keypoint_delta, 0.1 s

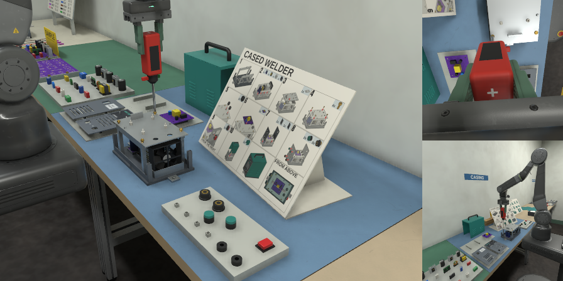R -159 253 1067, 1 100 0, -82 1 -57, 42. Base. Camera 1339, 0 44 90, 100 0 0

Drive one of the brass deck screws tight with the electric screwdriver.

R501506500465500477531499523
